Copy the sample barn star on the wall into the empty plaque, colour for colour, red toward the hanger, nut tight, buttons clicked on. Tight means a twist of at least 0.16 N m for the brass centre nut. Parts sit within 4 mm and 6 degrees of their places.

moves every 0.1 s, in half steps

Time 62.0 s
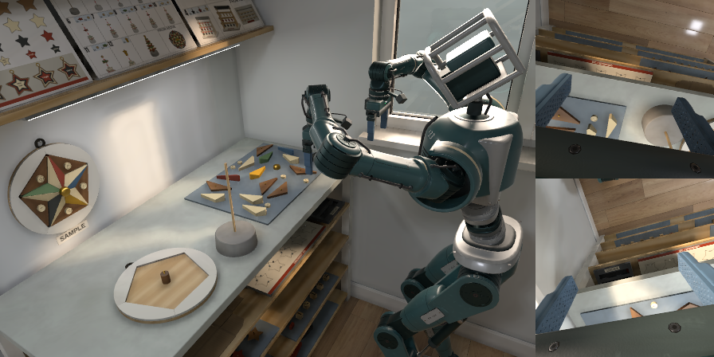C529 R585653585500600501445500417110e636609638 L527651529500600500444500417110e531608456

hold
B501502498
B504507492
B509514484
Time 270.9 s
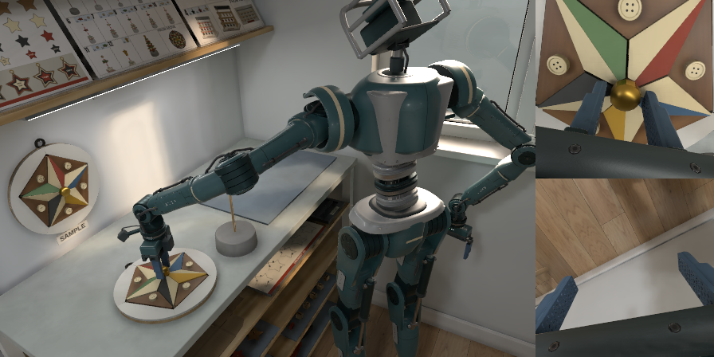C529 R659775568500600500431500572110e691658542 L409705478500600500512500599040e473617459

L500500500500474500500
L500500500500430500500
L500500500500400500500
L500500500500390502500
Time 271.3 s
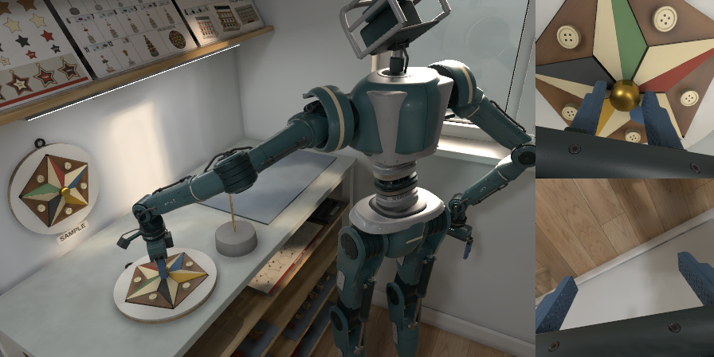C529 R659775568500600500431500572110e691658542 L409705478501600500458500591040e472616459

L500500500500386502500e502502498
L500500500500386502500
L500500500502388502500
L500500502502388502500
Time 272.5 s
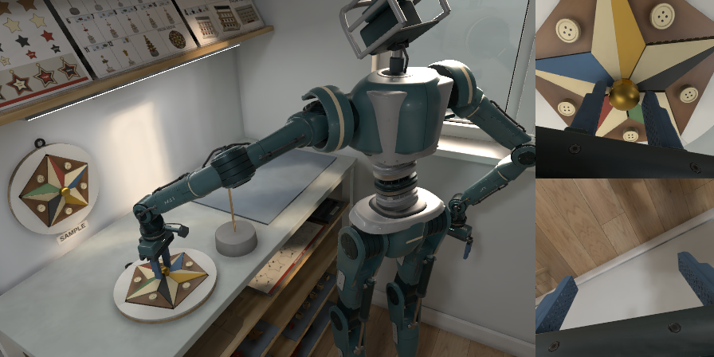C529 R659775568500600500431500572110e691658542 L409705478500600500483500401040e472613460

L500500500502388502500e500498500
L500500500500388500500
L502500500500388500500
L500500500500388502500
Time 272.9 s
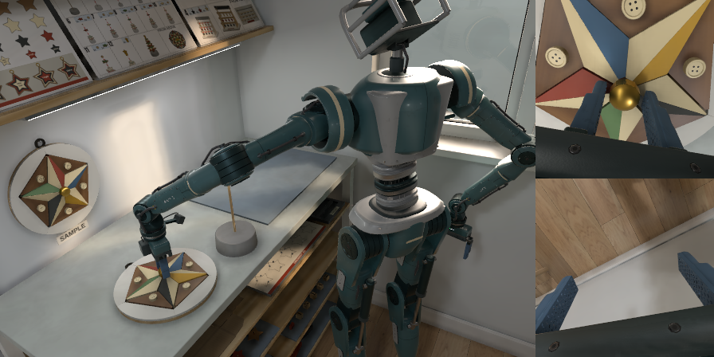C529 R659775568500600500431500572110e691658542 L409705478500600500562500422040e471612460

L500500500500388502500
L500500500502386502500e498498502
L500500500502386502500
L502500500500388502500
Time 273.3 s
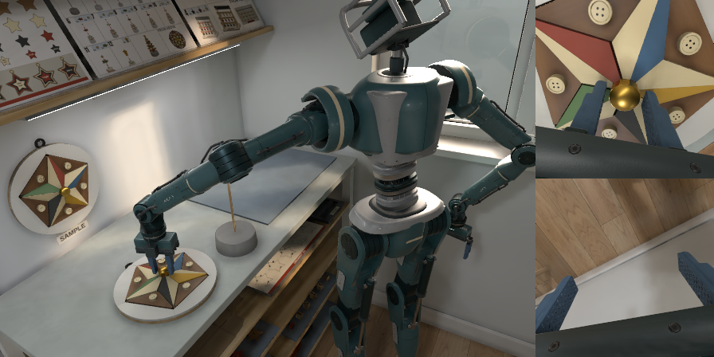C529 R659775568500600500431500572110e691658542 L409705478500600500600500495040e470611461

L502500500500388500500
L500502500500386500500e496498504
L500502500500412502496
L500500500500458502500
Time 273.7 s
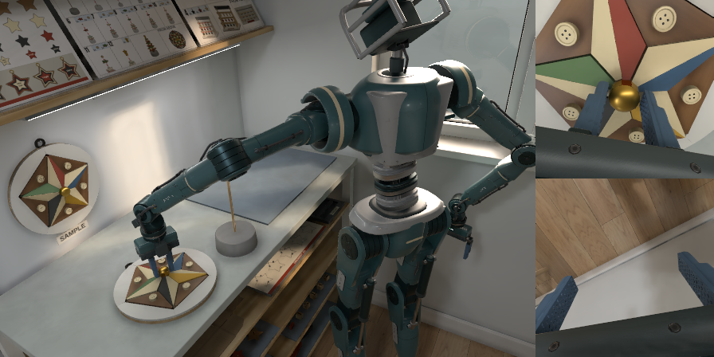C529 R659775568500600500431500572110e691658542 L409705478500600499580500561036e469609462

L500498500500488500496
hold
L500500500500502500496
hold
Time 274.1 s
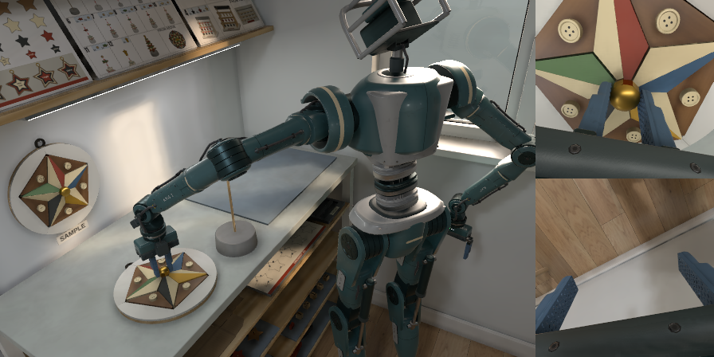C529 R659775568500600500431500572110e691658542 L409705478500600499579500562030e469609462

L500502500500500500496
hold
L500502500500500500496
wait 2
L500502500500548500500
L500500500500594498500
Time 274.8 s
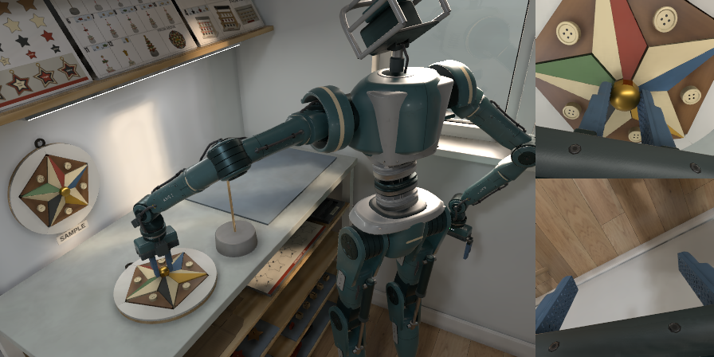C529 R659775568500600500431500572110e691658542 L409705478500600499586500551030e470609462

L500500500500612498500
L500500500500612498500
L500500500500612498500e506512496
L500500500500614498500
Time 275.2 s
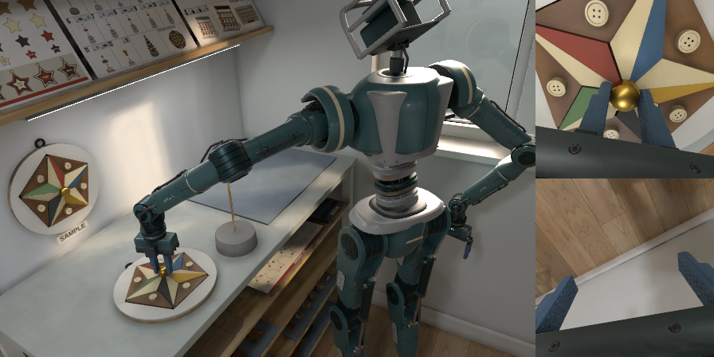C529 R659775568500600500431500572110e691658542 L409705478500600500598500480030e470611461

L500500500500614500500
L500500500498614500500
L500500500498612498500
L500500500498612498500e504514496
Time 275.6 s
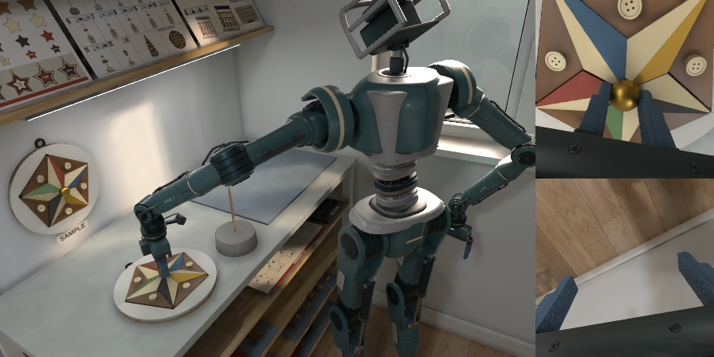C529 R659775568500600500431500572110e691658542 L409705478499600500550501413030e471612460

L500500500498614498500
L500500500500614498500
L500500500498612498500
L500500500498612498500
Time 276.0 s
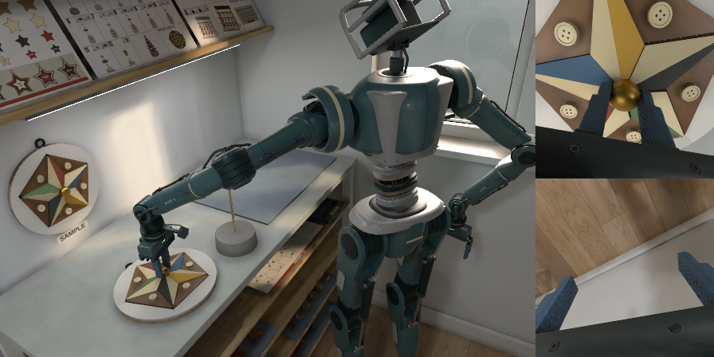C529 R659775568500600500431500572110e691658542 L409705478500600501459500409030e472614460

L500500500500614498500
L500500500500614500500e504508496
L500500500500614500500
L500500500500612498500
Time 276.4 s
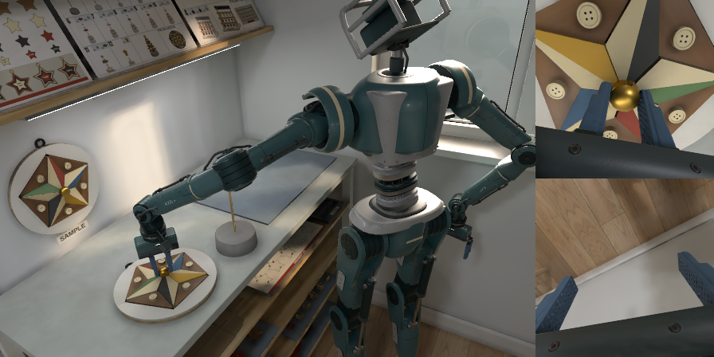C529 R659775568500600500431500572110e691658542 L409705478500600501404500471030e472615459

L500500500498614498500
L500500500498614498500e502508500
L500500500500612498500
L500500500500612498500
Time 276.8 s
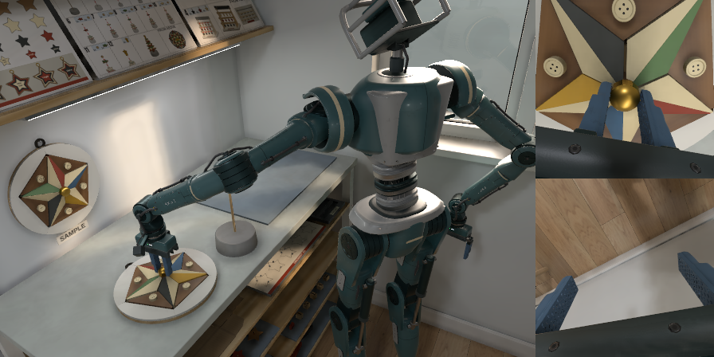C529 R659775568500600500431500572110e691658542 L409705478500600500410500544030e473616459

L500500498500612498500
L500498498498614498500
L500498498498614500500e502506498
L500500500498606500500
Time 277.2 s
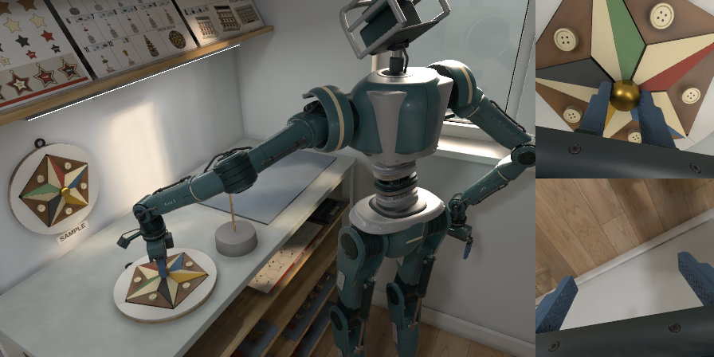C529 R659775568500600500431500572110e691658542 L409705478500600500483500599030e473617459

L500500500500566500500
L500500500500524500500
hold
hold
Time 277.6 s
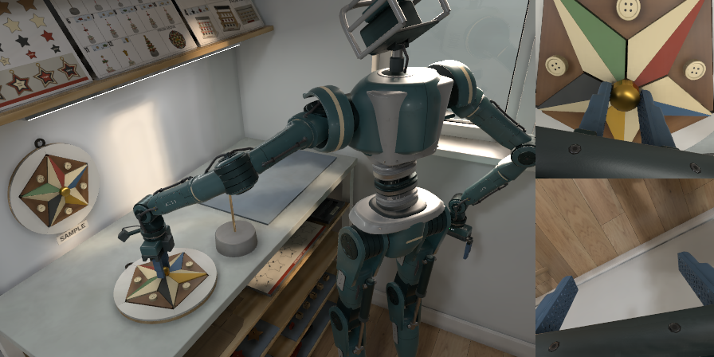C529 R659775568500600500431500572110e691658542 L409705478500600500513500599030e473617459

hold
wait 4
L500500498500500500510
hold
hold
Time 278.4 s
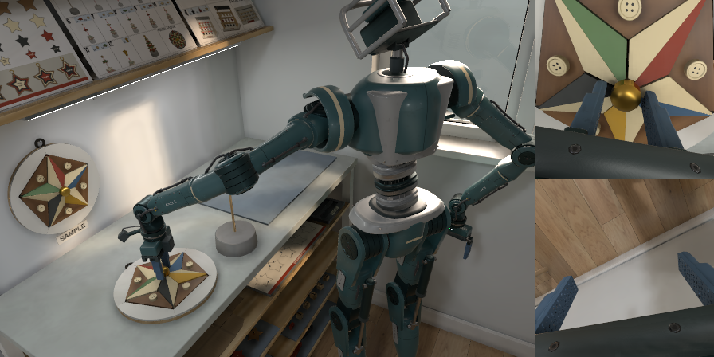C529 R659775568500600500431500572110e691658542 L409705478500600500513500599040e473617459

hold
L500500502500474500500
L500502502500430500500
L500500500500400500500
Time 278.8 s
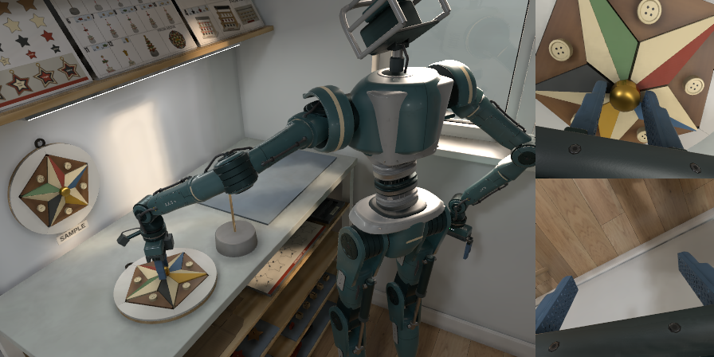C529 R659775568500600500431500572110e691658542 L409705478500600500488500599040e473616459

L500500500500388502500e500502500
L498500500500386502500
L500500500502386502500
L500500500502388502500
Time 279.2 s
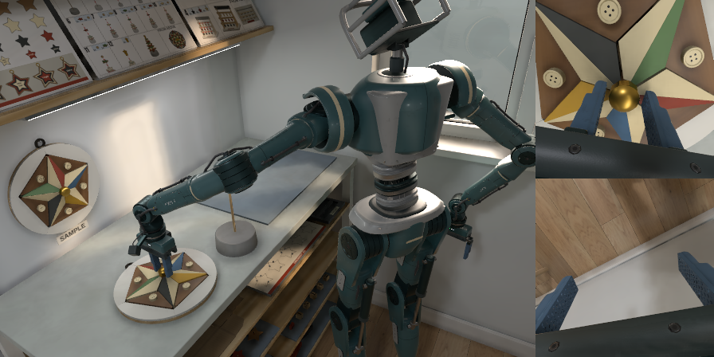C529 R659775568500600500431500572110e691658542 L409705478500600500413500548040e472616459

L500500500500388500500
L500500500500388500500
L500500500500386502500e502500498
L500500500502386502500
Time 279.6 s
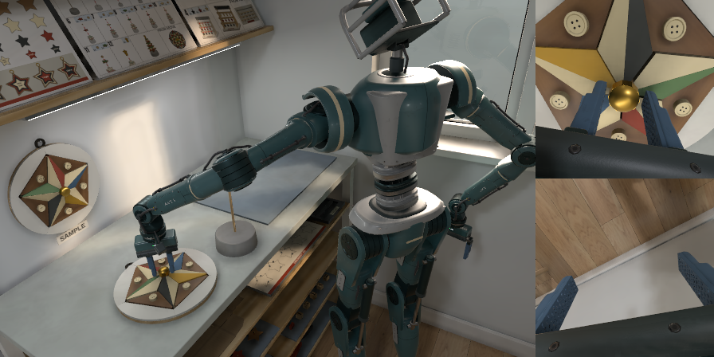C529 R659775568500600500431500572110e691658542 L409705478500600500406500467040e472615459

L500500500502388502500
L500500500500388500500
L500500502500386500500
L500500500500386502500
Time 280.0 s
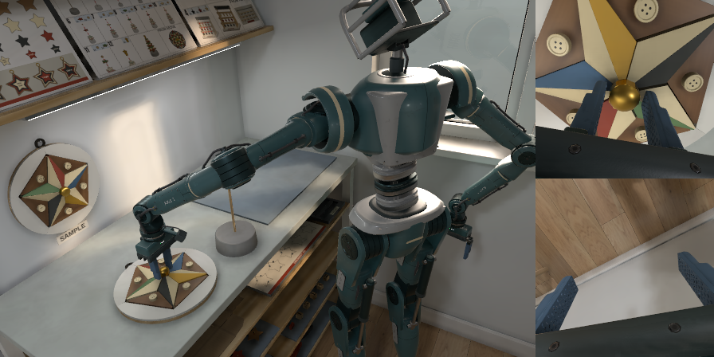C529 R659775568500600500431500572110e691658542 L409705478500600500463500407040e471614460

L500500500500388502500e500498502
L500500500502388502500
L500500500502388502500
L500500500500388502500
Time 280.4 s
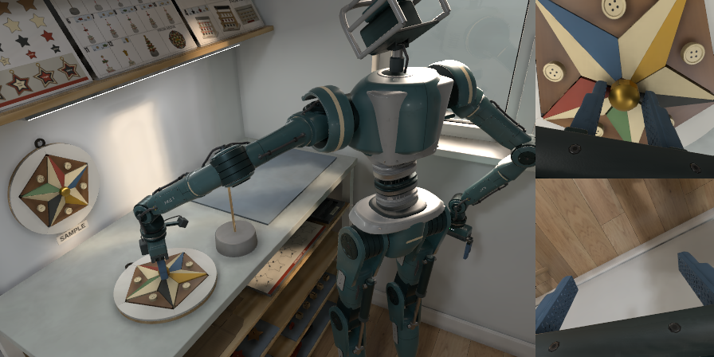C529 R659775568500600500431500572110e691658542 L408705478499600500544500410040e471613460

L502500500500388500500
L502502500502386500500e498500502
L500500500502386502500
L500500500500388502500
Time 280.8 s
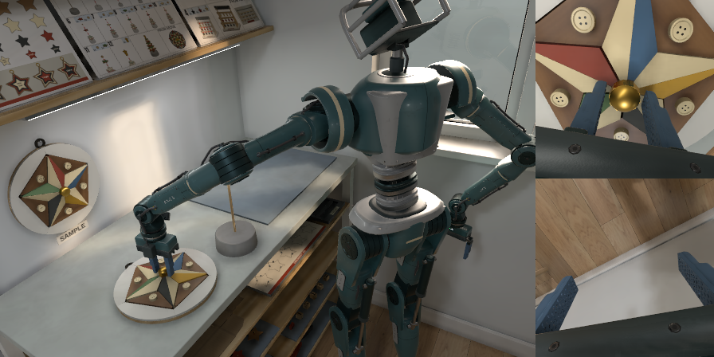C529 R659775568500600500431500572110e691658542 L409705478500600500596500473040e471611461

L500500500500386502500
L500500500500386502500
L500500500500388500500
L500500502500414500496
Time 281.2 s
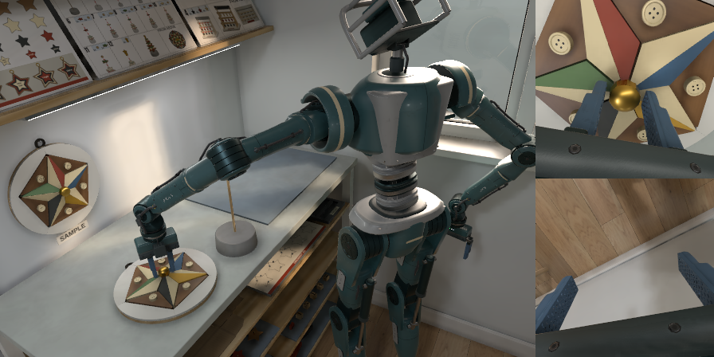C529 R659775568500600500431500572110e691658542 L409705478500600499585500553040e469609462

L500500500500458502500
L500500500500488502496
L500500498500498500496
L500500500500502500496e502508494
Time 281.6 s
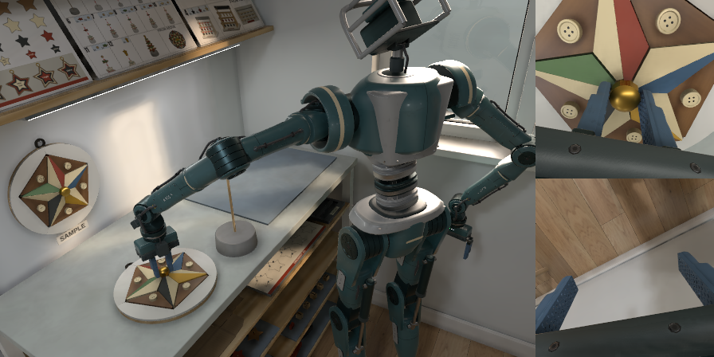C529 R659775568500600500431500572110e691658542 L409705478500600499579501562030e469609463

L500500500500502500496e504506496
hold
L500500500500500500496
L500500500500500500496
hold
L500500500500500500505
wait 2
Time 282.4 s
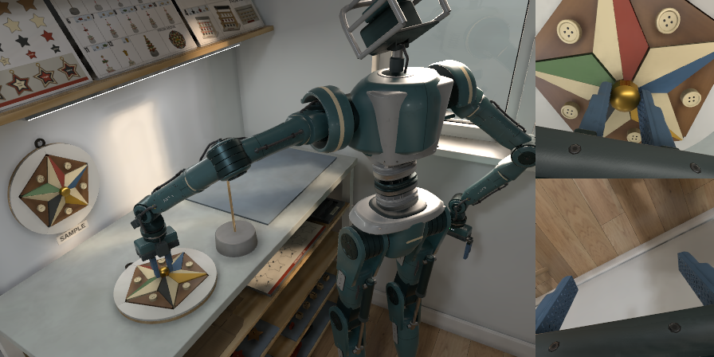C529 R659775568500600500431500572110e691658542 L409705478500600499579501561030e469609462

L500500500500546498500
L500500500500594498500
L500500500500612498500
L500500500500612498500e506512496
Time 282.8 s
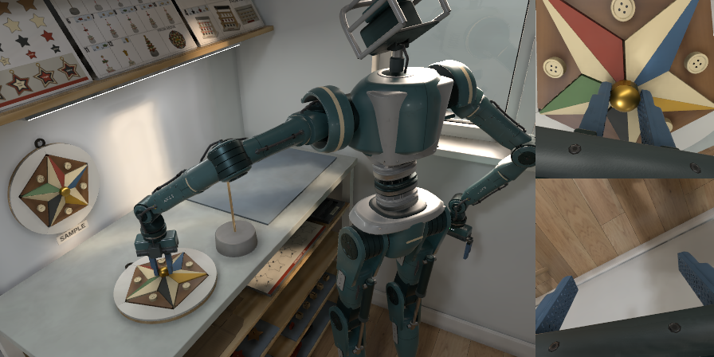C529 R659775568500600500431500572110e691658542 L409705478499600499600501501030e470610462

L500500500500614498500
L500500500500614498500
L500500500498614498500
L500500500498612498500
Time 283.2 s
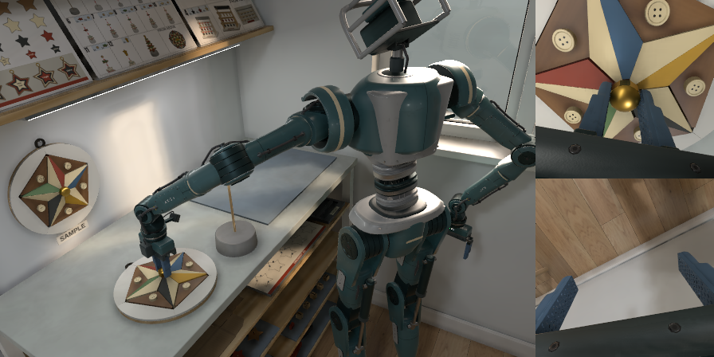C529 R659775568500600500431500572110e691658542 L409705478499600500567501425030e471612460

L500500500498612498500e502510498
L500500500498614498500
L500500500498614498500
L500500498498614498500
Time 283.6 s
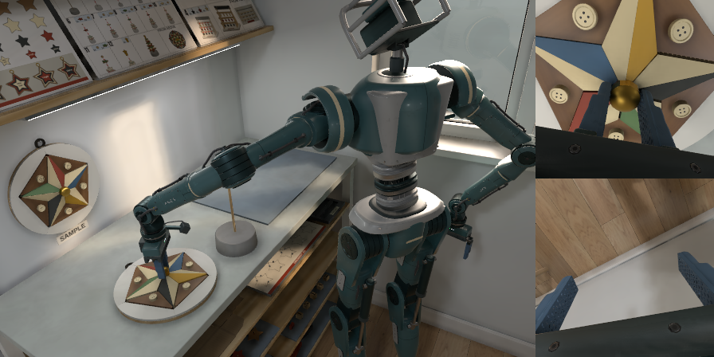C529 R659775568500600500431500572110e691658542 L409705478500600501489501401029e472613460

L500500500498614498500e504508498
L500500500498614500500
L500500500498612500500
L500500498498612500500
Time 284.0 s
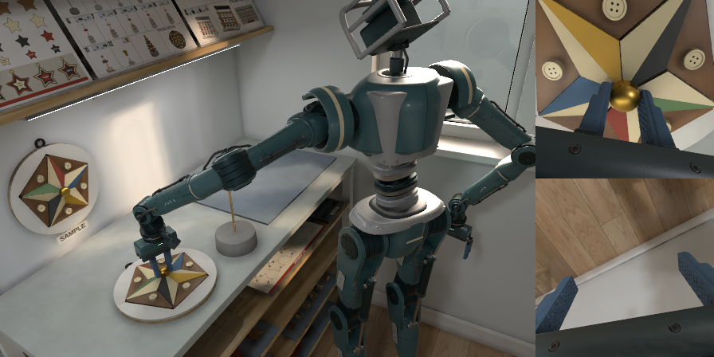C529 R659775568500600500431500572110e691658542 L409705478500600501418501443029e472615460

L500500498498614500500
L500500498498612500500e504508498
L500500498498612500500
L500500498498612500500
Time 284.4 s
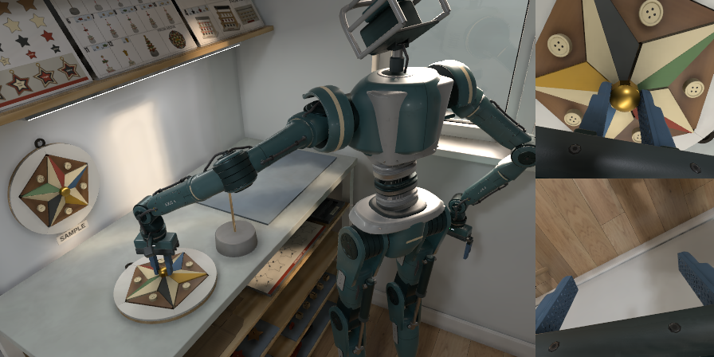C529 R659775568500600500431500572110e691658542 L409705478500600500403500524029e472616459

L500498498498614498500
L500498498498614498500e502508500
L500498498500612498500
L500500500500612498500
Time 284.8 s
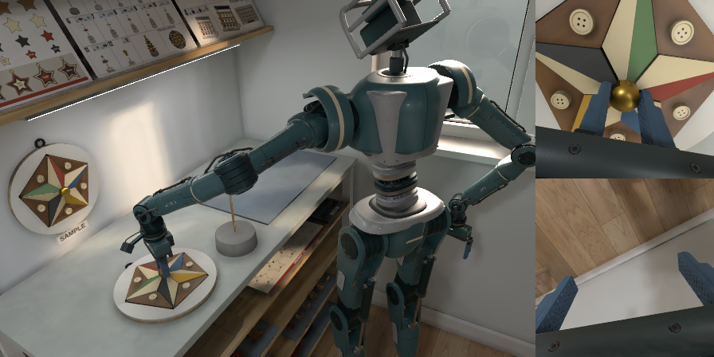C529 R659775568500600500431500572110e691658542 L409706478500600500444500583030e473617459

L500500500498612498500
L500498500498606500500
L500498500498568500500
hold
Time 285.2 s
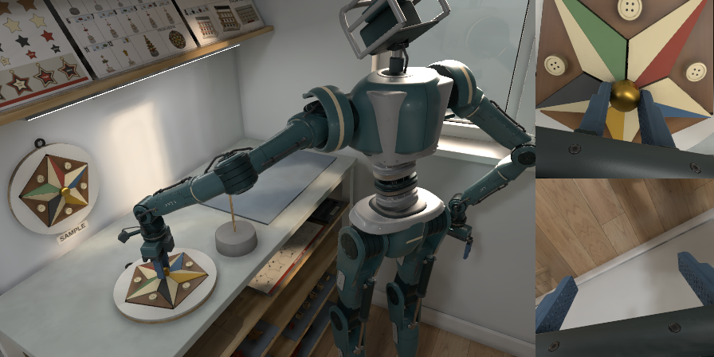C529 R659775568500600500431500572110e691658542 L409706478500600500512500599030e473617459

hold
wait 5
L500498500500500500510
hold
hold
